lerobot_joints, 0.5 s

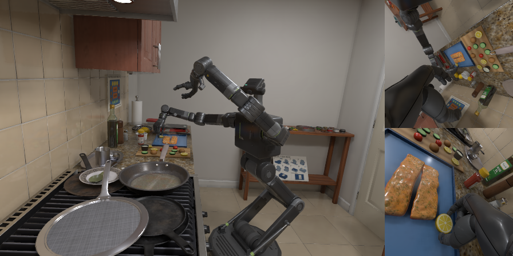R joints 72 65 -43 47 100 -89 -70, 503 -567 932, 0 0 -100, 66 75 0, 28, tips 15 15 124, 15 73 126, 7 44 67, -10 42 59, -22 41 54. L joints 125 20 -74 55 133 -83 -133, 547 1 1325, 66 -63 -40, 74 46 49, 66, tips 15 -6 124, 24 -88 125, 6 -87 126, -10 -40 66, -22 -39 60. Torso joints 244. Base. Camera 959 1204 1417, -37 -90 -22, -93 37 6
{"right_j1.pos": 71.9, "right_j2.pos": 64.6, "right_j3.pos": -42.7, "right_j4.pos": 46.8, "right_j5.pos": 99.8, "right_j6.pos": -89.5, "right_j7.pos": -69.9, "right_grip.pos": 29, "right_thumb_x.pos": 14.8, "right_thumb_y.pos": 15.4, "right_thumb_z.pos": 124.5, "right_index_x.pos": 15.2, "right_index_y.pos": 72.6, "right_index_z.pos": 125.7, "right_middle_x.pos": 6.6, "right_middle_y.pos": 43.7, "right_middle_z.pos": 67.2, "right_ring_x.pos": -10.1, "right_ring_y.pos": 42.0, "right_ring_z.pos": 59.4, "right_little_x.pos": -21.9, "right_little_y.pos": 40.8, "right_little_z.pos": 54.2, "left_j1.pos": 124.9, "left_j2.pos": 19.8, "left_j3.pos": -74.3, "left_j4.pos": 55.3, "left_j5.pos": 132.6, "left_j6.pos": -83.3, "left_j7.pos": -132.7, "left_grip.pos": 69, "left_thumb_x.pos": 15.4, "left_thumb_y.pos": -6.3, "left_thumb_z.pos": 124.0, "left_index_x.pos": 23.9, "left_index_y.pos": -87.5, "left_index_z.pos": 125.3, "left_middle_x.pos": 6.3, "left_middle_y.pos": -87.4, "left_middle_z.pos": 125.5, "left_ring_x.pos": -9.9, "left_ring_y.pos": -39.9, "left_ring_z.pos": 65.9, "left_little_x.pos": -21.6, "left_little_y.pos": -38.9, "left_little_z.pos": 59.7, "t1.pos": 244.0, "forward.pos": 0.0, "left.pos": 0.0, "turn_left.pos": 0.0}

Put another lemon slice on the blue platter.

{"right_j1.pos": 77.8, "right_j2.pos": 64.4, "right_j3.pos": -46.6, "right_j4.pos": 55.6, "right_j5.pos": 98.3, "right_j6.pos": -87.7, "right_j7.pos": -55.2, "right_grip.pos": 48, "right_thumb_x.pos": 14.8, "right_thumb_y.pos": 5.5, "right_thumb_z.pos": 124.5, "right_index_x.pos": 15.2, "right_index_y.pos": 88.2, "right_index_z.pos": 125.7, "right_middle_x.pos": 6.6, "right_middle_y.pos": 43.6, "right_middle_z.pos": 72.5, "right_ring_x.pos": -10.1, "right_ring_y.pos": 41.0, "right_ring_z.pos": 63.5, "right_little_x.pos": -20.9, "right_little_y.pos": 38.8, "right_little_z.pos": 57.2, "left_j1.pos": 125.1, "left_j2.pos": 19.8, "left_j3.pos": -74.2, "left_j4.pos": 55.3, "left_j5.pos": 132.6, "left_j6.pos": -83.4, "left_j7.pos": -132.6, "left_grip.pos": 69, "left_thumb_x.pos": 15.4, "left_thumb_y.pos": -6.3, "left_thumb_z.pos": 123.9, "left_index_x.pos": 23.9, "left_index_y.pos": -87.5, "left_index_z.pos": 125.2, "left_middle_x.pos": 6.3, "left_middle_y.pos": -87.6, "left_middle_z.pos": 125.6, "left_ring_x.pos": -9.9, "left_ring_y.pos": -39.9, "left_ring_z.pos": 65.9, "left_little_x.pos": -21.4, "left_little_y.pos": -38.9, "left_little_z.pos": 59.7, "t1.pos": 243.1, "forward.pos": -0.2, "left.pos": -0.2, "turn_left.pos": 0.0}
